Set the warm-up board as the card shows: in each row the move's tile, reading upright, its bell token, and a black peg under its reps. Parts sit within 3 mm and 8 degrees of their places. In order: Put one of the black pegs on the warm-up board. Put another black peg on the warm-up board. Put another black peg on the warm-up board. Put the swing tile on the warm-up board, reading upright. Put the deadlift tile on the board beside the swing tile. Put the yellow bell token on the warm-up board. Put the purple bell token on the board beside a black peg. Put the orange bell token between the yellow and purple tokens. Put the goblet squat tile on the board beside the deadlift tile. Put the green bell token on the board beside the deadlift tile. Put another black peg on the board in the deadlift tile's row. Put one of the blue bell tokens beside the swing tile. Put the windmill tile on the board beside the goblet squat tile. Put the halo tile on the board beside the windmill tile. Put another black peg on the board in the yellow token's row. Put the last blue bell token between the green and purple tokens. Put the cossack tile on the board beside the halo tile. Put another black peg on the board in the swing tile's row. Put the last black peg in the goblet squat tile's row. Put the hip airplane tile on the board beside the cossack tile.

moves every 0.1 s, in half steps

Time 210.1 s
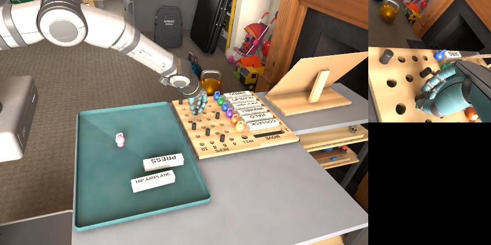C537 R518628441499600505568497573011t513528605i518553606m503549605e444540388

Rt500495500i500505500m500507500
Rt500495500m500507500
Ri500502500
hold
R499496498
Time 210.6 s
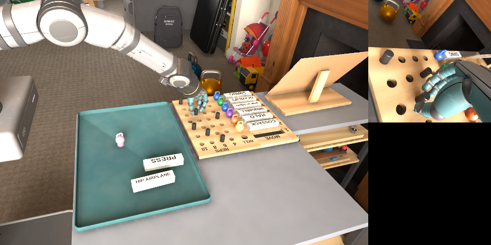C537 R518628441499600505568497573021t513523605i518556606m503556605e443540388

R499482498
R498464492500498500500t500498500i500501500m500501500
R489450470500488500500t500494500i500506500m500506500
R477444442498476501500
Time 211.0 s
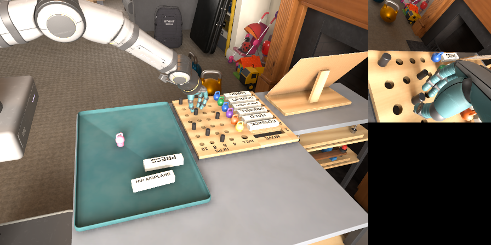C537 R518624440499600505567497574025t513521605i518558606m503558605e443537387

R466448412498464501500
R459456393498456499500
R453468382498450499500
R450476379498448499500
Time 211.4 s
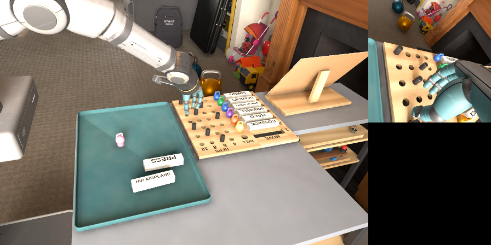C537 R512617425499600503551498586033t513517605i518562606m503562605e442529373

R450482377498448501500
R452486377498448501500
R451492375498448501500
R451494375498446501500
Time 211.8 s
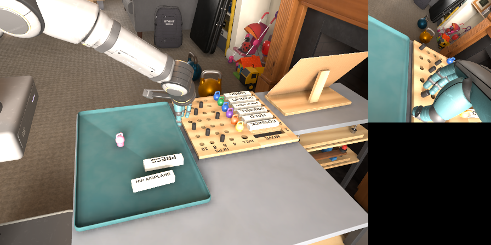C537 R505614406499600501525499597033t513517605i518562606m503562605e439527359

R449498375500446500500
R450502377500448500500
R451506375498448501500
R452508377498448501500
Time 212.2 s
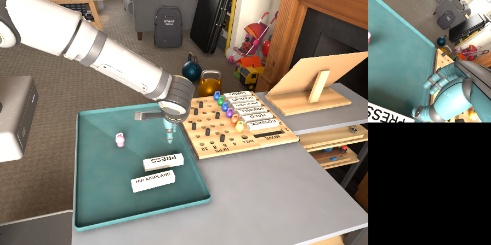C537 R497614387499600501497499600033t513517605i518562606m503562605e435527349

R453512380498450501500
R456518390500454500500
R463526409499462498500
R471530429500470500500
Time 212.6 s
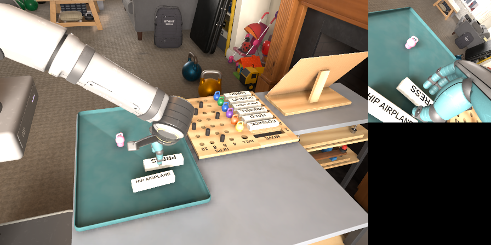C537 R490617370500600500472500596033t513517605i518562606m503562605e434530343

R483524457
R491514478498490501500
hold
hold
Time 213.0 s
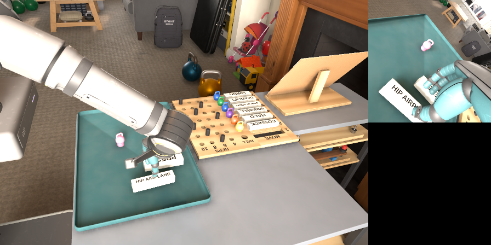C537 R488620364500600500464500593033t513517605i518562606m503562605e434533342

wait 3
R501500502
hold
hold
R501512502
R501524502
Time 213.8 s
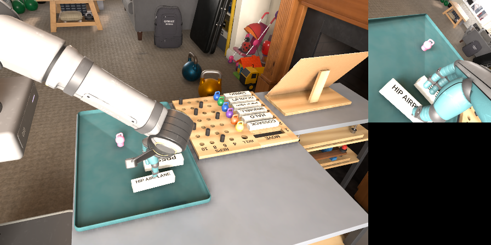C537 R488620364500600499464500593033t513517605i518562606m503562605e434533342

R501538502502500499500
R500546500
R500544500
R500538500t500505500i500496500m500497500
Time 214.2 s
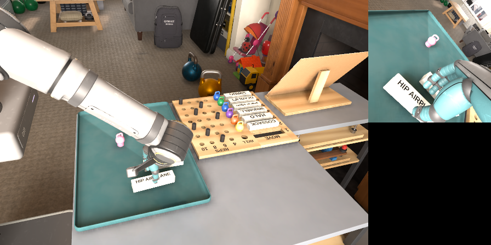C537 R488627364500600500464500593033t513517605i518562606m503562605e435537342

R500526500t500507500i500494500m500495500
Rt500507500i500494500m500495500
Rt500506500i500494500m500495500
Rt500501500i500498500m500495500
